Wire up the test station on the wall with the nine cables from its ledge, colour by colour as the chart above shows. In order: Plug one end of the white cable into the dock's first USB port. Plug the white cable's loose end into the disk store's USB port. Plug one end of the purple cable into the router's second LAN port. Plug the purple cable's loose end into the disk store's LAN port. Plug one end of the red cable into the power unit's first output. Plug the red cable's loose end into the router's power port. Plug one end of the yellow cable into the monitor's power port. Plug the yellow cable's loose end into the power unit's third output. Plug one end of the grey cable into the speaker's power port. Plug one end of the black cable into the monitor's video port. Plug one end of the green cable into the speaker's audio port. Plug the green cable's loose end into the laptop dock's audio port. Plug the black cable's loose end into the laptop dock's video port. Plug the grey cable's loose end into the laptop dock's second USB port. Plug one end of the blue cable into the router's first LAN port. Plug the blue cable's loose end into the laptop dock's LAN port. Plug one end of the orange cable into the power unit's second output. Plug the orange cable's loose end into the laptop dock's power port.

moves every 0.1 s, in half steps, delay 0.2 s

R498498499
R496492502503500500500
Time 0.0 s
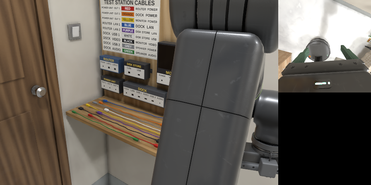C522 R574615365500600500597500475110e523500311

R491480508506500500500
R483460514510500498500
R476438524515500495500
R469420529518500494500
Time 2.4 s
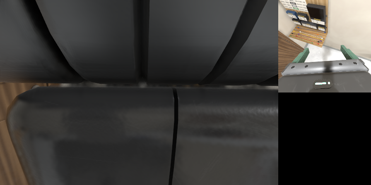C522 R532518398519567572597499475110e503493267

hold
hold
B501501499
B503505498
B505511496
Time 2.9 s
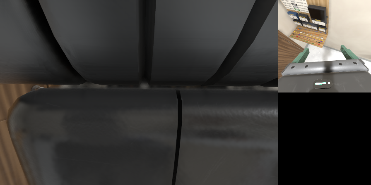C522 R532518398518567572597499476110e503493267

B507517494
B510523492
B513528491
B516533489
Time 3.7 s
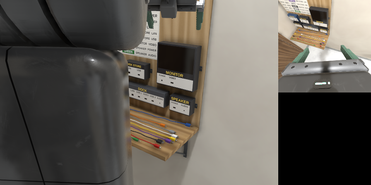C522 R523518409521567571596500472110e488493280

B526553480
B527556480
B529559479
B530562478
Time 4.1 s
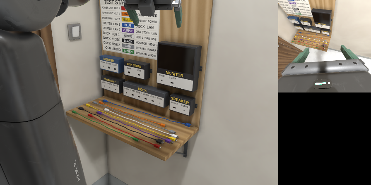C522 R513518423525567570594500467110e471493295

B531564477
B531565476
B532565476
B532566476
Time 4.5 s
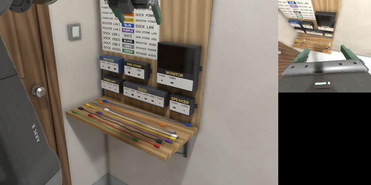C522 R501518441530567568592500460110e451493317

B532566476
B532566476
B532565477
B531564477
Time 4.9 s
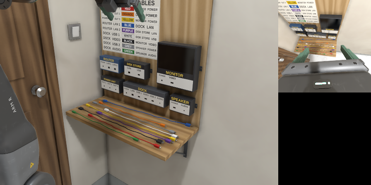C522 R490518462535567566589500454110e431493341

B530562478
B529560479
B528557480
B526554480
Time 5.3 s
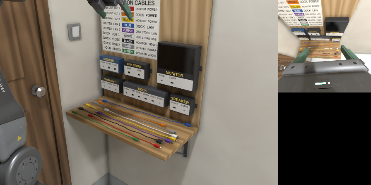C522 R480518482539567563585499448110e413493366

B525550481
B523546483
B520542485
B518538487
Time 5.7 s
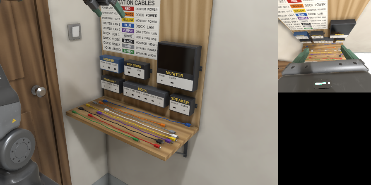C522 R473518500543567561582499443110e400493388

B516534488
B513529490
B511523491
B508518493
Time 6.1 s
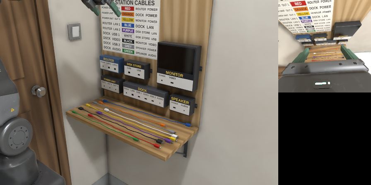C522 R469518515546567559579499439110e389493407

B506512496
B503507498
hold
hold
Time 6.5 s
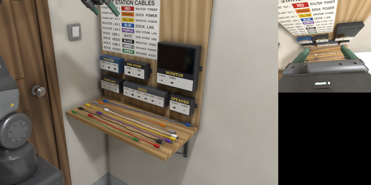C522 R467518520547567558578499438110e386493413

hold
hold
hold
hold
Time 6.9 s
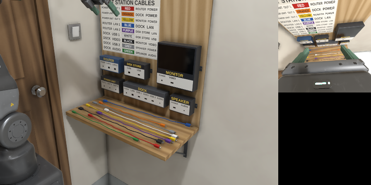C522 R467518520547567558578499438110e386493413

R500506500e500506500
R500514500e500514500
R500522500e500524500
R500528500e500532500
R500536500e500538500
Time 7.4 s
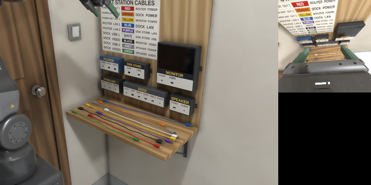C522 R468520520547567558578500438110e386495413

R500544500e500540500
R500550500e498542499
R498552499e500542497
R500546497e498542499
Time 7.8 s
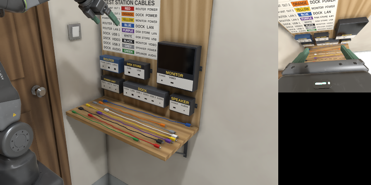C522 R468530520547567558578500438110e386505413

R501538498e500542500
R500540500e500542500
R500540500e500542500
R500540500e500542500
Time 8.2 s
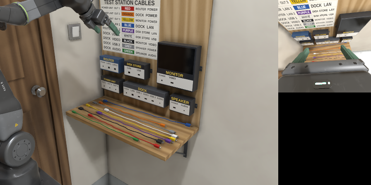C522 R468540520547567558578500438110e386514413

R500542500e500542500
R500542500e500542500
R498542499e500542500
R498540499e500542500
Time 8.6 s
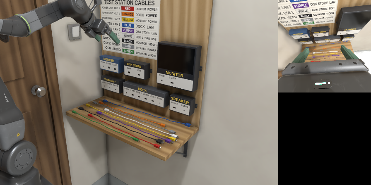C522 R468549520547567558578499438110e386523413

R500542500e500542500
R500542500e500542500
R500544500e500542500
R500540500e500542500
